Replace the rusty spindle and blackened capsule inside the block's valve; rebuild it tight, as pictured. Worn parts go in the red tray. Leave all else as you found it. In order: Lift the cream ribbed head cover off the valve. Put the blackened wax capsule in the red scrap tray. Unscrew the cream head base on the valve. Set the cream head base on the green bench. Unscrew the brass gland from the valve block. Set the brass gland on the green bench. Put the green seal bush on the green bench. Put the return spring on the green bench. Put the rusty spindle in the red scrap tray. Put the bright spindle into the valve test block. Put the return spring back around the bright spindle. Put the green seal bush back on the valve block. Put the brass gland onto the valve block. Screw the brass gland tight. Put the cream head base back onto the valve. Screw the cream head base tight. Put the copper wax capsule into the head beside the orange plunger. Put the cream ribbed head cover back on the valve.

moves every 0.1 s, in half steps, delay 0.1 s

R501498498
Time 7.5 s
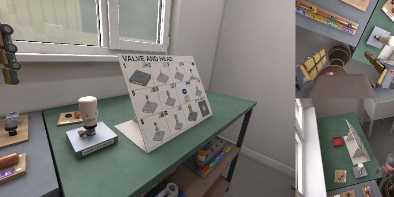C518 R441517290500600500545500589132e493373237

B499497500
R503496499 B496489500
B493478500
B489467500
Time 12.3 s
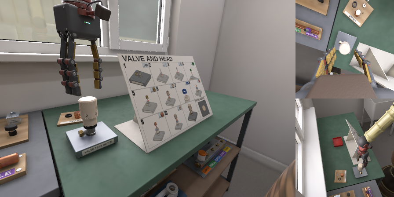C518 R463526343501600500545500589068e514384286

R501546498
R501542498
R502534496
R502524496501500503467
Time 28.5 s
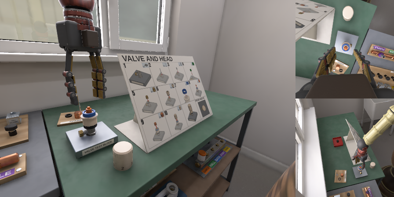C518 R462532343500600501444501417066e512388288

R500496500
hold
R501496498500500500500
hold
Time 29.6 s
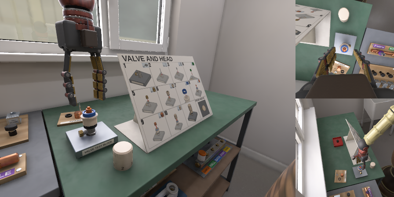C518 R463533343500600500440500420066e512388288

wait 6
R502514496
R502530496
R502544496
R501544498
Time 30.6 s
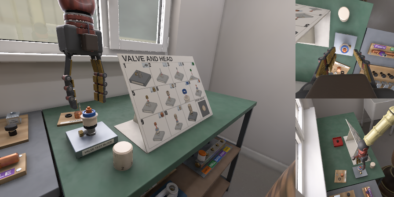C518 R463536342500600500440500420066e511390289

R502540496
R502530496500500500469
R501516498
R501508498
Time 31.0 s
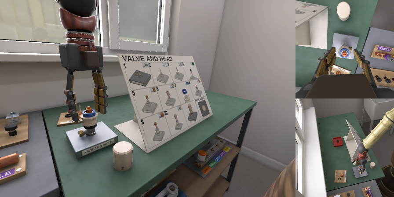C518 R463545342500600500440500420066e508394293

hold
R501498498
hold
hold
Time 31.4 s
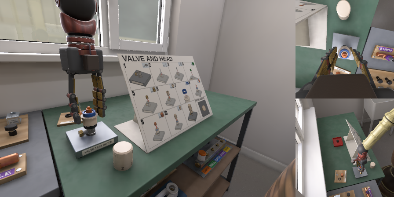C518 R463546342500600500440500420056e508395293

hold
hold
hold
R502496496500484500500
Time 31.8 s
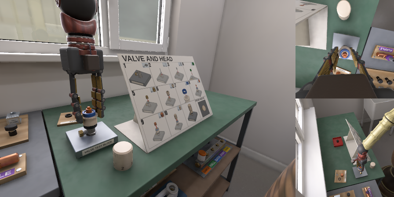C518 R463546343500600500440500420045e508395293

R502496496500464500500
R502496496500434500500
R501496498500408500500
R502496496500394500500
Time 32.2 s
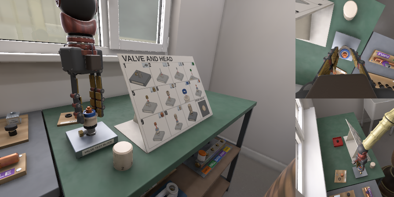C518 R463546343500600500460500408045e508395293

R502496496499392502500
R502496496499392502500
R502496496500392500500
R502496496500394500500
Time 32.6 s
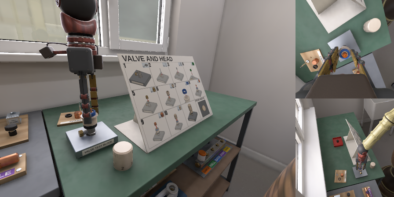C518 R463546343500600500524500403045e508395293

R502496496500394500500
R502496496500394500500
R502496496500392500500
R502496496500392500500
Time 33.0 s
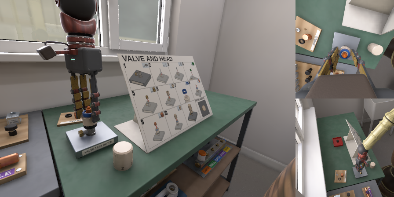C518 R463546343500600500588500453045e508395293

R502496496500392500500
R502496496500394500500
R502496496498394499500
R502496496498392499500
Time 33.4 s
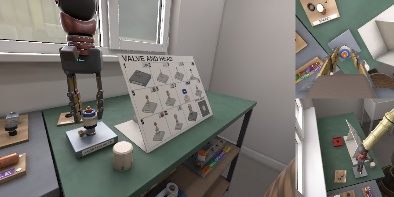C518 R463546343500600501598500518045e508395293

R502496496500392500500
R502496496500392500500
R502496496500394500500
R502496496500394500500
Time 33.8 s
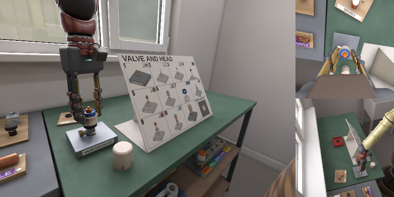C518 R463546343500600500552500585045e508395293

R502496496500400500510
R502496496500434500508
R502496496498472499500
hold
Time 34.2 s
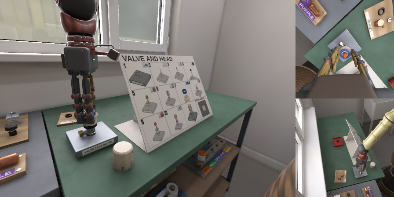C518 R463546343500600500490500600045e508395293

hold
hold
R500496500500508500500
R500498500500544500500
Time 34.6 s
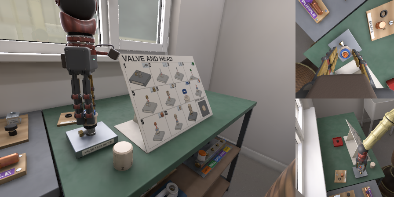C518 R463546342500600500488500599053e508395293

R501498498500584500500
R502498496500606500500
R502496496502610501500
R503496499500610500500
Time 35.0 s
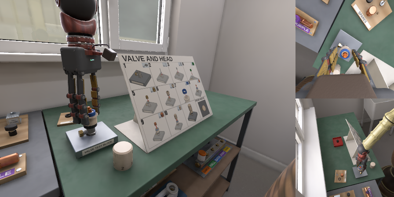C518 R463546342500600500535500594053e508395293

R501496498500610500500
R500496500500610500500
R501496498500610500500
R501496498500610500500
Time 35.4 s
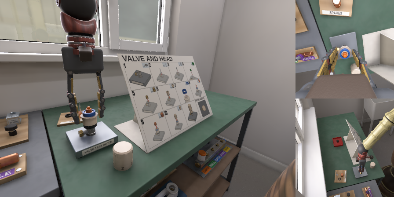C518 R463546342500600500590500543053e508395293

R502496496500610500500
R502496496500610500500
R501496498500610500500
R501496498500610500500
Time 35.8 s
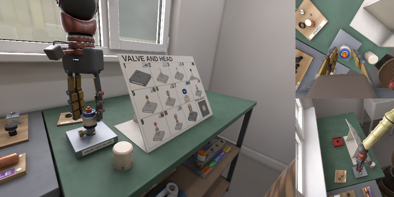C518 R463546342500600500595500467053e508395293

R501498498501610498500
R501498498501610498500
R501496498500610500500
R501496498500610500500
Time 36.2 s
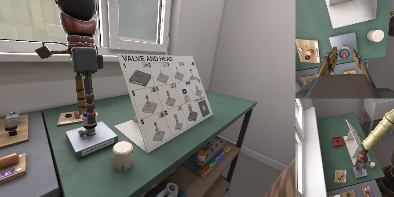C518 R463546342500600500545500411053e508395293

R504496497500610500500
R501496498502610501500
R501496498502604501482
R501496498500572500500
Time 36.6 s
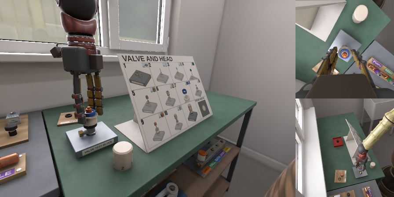C518 R463546342500600500479500402053e508395293

R501496498500536500500
hold
Re486500511
hold
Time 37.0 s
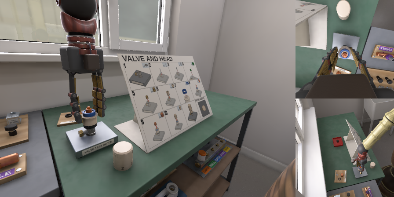C518 R463546343500600500440500420048e508395293

hold
hold
hold
hold
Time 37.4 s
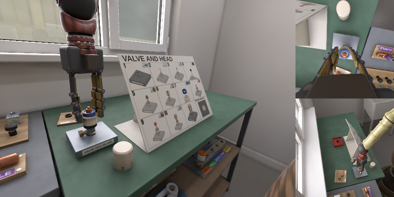C518 R463546342500600500440500420045e508395293

R501498498500484500500
R501498498500464500500
R501498498500434500500
R501498498500410500500
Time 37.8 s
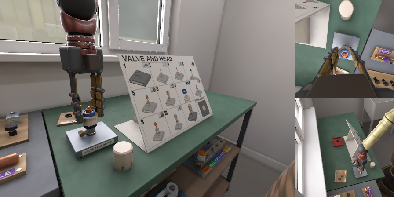C518 R463546342500600500449500414045e508395293

R501498498500396500500
R501498498500394500500
R501498498500392500500
R501498498500392500500
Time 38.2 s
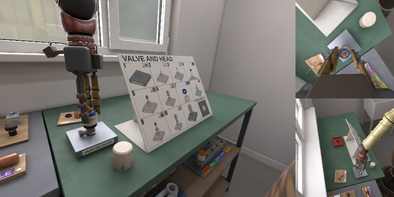C518 R463546342500600500514500401045e508395293

R501498498500392500500
R501498498500394500500
R501498498500394500500
R501498498500392500500
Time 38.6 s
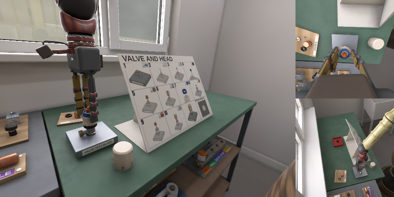C518 R463546343500600500578500437045e508395293

R499498497500392500500
R500498496500392500500
R500498496499392502500
R500498496500392500500
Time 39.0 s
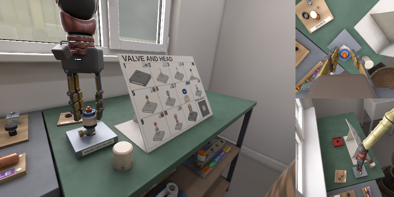C518 R463545343500600500600500508045e508395293

R500498496500394500500
R502498496498394499500
R502498496498392499500
R502498496500392500500
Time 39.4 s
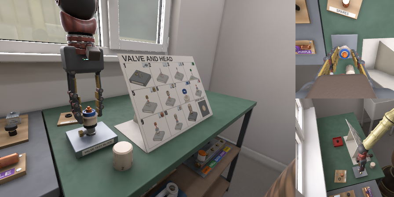C518 R463545343500600500567500574045e508395293

R502498496500392500500
R502498496500400500510
R502498496500434500508
hold
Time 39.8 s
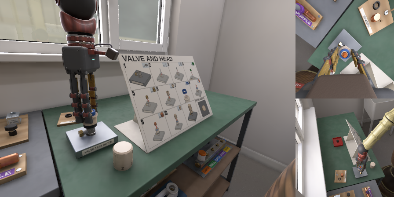C518 R463545343500600500500500600045e508395293

hold
hold
hold
R501496498500508500500
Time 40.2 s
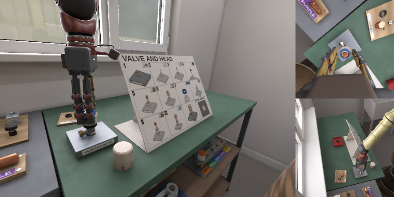C518 R463546342500600500488500599053e508395293

R501496498500542500500
R501496498500582500500
R501496498500606500500
R501496498500610500500
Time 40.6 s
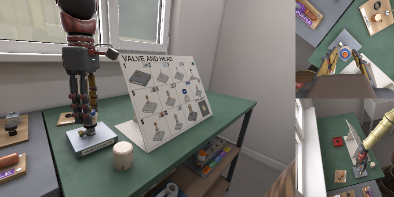C518 R463546342500600500507500600053e508395293

R501496498500610500500
R501496498500610500500
R501496498500610500500
R501496498500610500500
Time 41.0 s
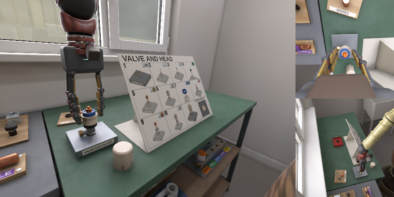C518 R463546342500600500580500560053e508395293

R501496498500610500500
R502498496500610500500
R502498496500610500500
R502496496500610500500
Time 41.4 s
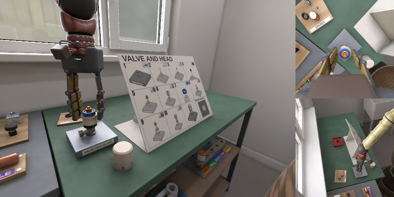C518 R463545342500600500599500486053e508395293

R501496498500610500500
R501496498500610500500
R501498498501610498500
R501496498501610498500
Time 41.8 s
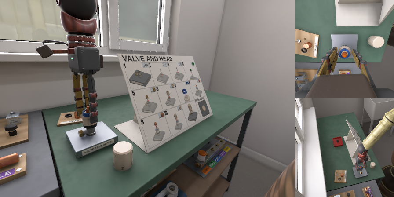C518 R463545342500600499569500427053e508395293

R501496498500610500500
R501496498502610501500
R502498496502610501500
R502498496500604500482
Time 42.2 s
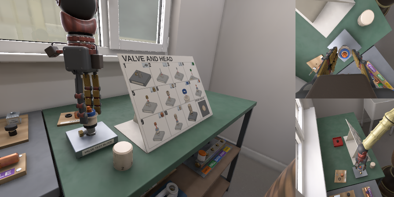C518 R463545343500600500489500401053e508395293

R501496498500572500500
R500496500500536500500
R501496498
hold
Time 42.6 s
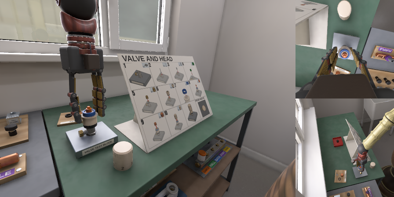C518 R463545342500600500441500420053e508395293

hold
hold
hold
hold
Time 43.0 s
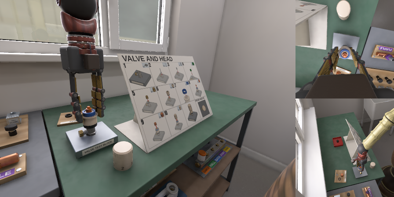C518 R463545343500600500440500420045e508395293

R502496496500486500500
R502496496500466500500
R502496496500434500500
R502496496500408500500
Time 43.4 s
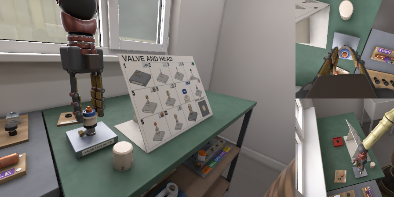C518 R463545343500600500448500414045e508395293

R502496496500396500500
R502496496500394500500
R502496496500392500500
R502496496500392500500
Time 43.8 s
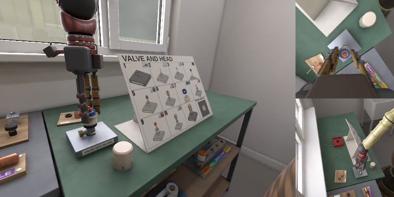C518 R463545343500600500504500400045e508395293

R502496496500392500500
R502496496500392500500
R502496496500392500500
R502496496500394500500
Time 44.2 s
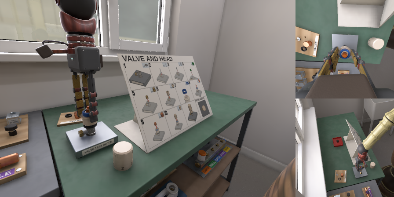C518 R463545343500600500578500438045e508395293

R502496496499394502500
R502496496499392502500
R502496496500392500500
R502496496500392500500
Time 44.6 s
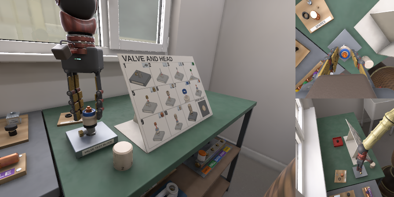C518 R463545343500600500600500508045e508395293

R502496496499394502500
R502496496500394500500
R502496496500392500500
R502496496498392499500
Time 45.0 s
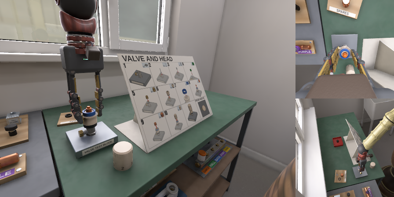C518 R463545343500600501568499574045e508395293

R502496496498392499500
R502496496500400500510
R502496496499434502508
hold
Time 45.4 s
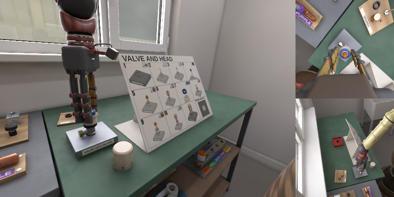C518 R463545343500600500508500600045e508395293

R502496496498496499500
hold
hold
R500496500500508500500
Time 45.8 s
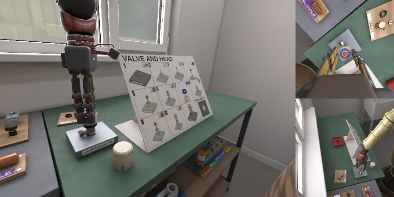C518 R463545342500600500488500599050e508395293

R500496500500544500500
R501498498500582500500
R501498498500606500500
R502496496500610500500
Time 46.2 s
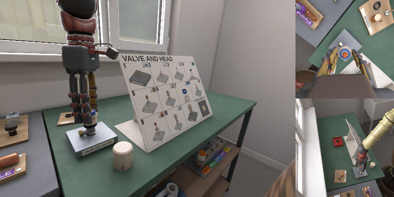C518 R463545342500600500516500599053e508395293

R501496498502610501500
R501496498500610500500
R501496498500610500500
R501496498500610500500
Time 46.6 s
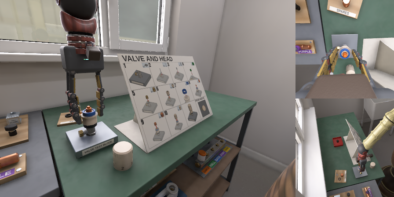C518 R463545342500600500580500560053e508395293

R502498496501610498500
R501496498500610500500
R501496498500610500500
R503496499500610500500
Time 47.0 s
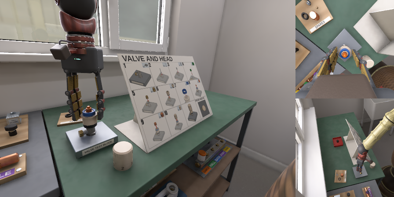C518 R463545342500600500599500487053e508395293

R501496498500610500500
R501496498500610500500
R501496498500610500500
R502498496500610500500
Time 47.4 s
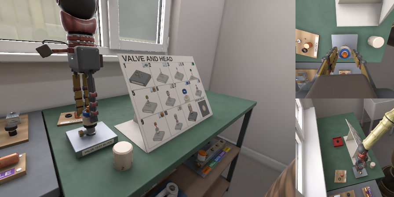C518 R463545343500600500561500421053e508395293

R501496498500610500500
R502496496501610498500
R501496498501610498500
R501498498500604500482
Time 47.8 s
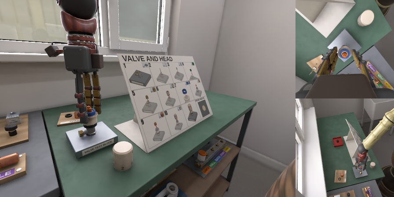C518 R463545343500600500489500401053e508395293

R501498498502572501500
R501496498502536501500
hold
R501496498500502500500
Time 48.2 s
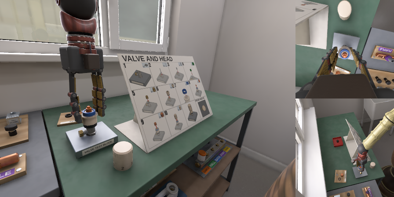C518 R463545342500600500442500419052e508395293

hold
hold
R501496498500500500500
hold
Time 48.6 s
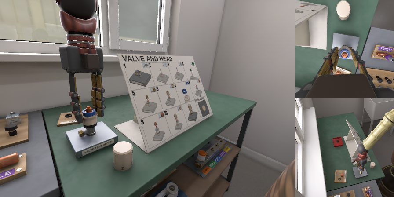C518 R463545342500600500440500420045e508395293

hold
R501496498500484500500
R501496498500464500500
R501496498500434500500
